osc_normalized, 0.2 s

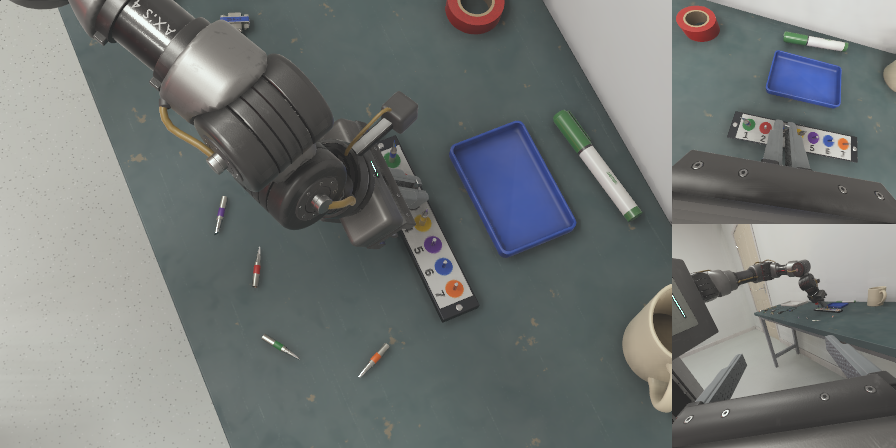R 481 -91 148, -20 98 -7, 98 20 2, 110. L 604 604 40, 44 44 -78, 71 -70 0, 6. Camera 655 186 1012, -10 34 -93, 93 37 3

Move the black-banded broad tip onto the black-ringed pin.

[0.000, 0.000, 0.000, 0.000, 0.000, 0.000, -1.00, 0.000, 0.000, -0.021, 0.000, 0.000, 0.000, 1.00]
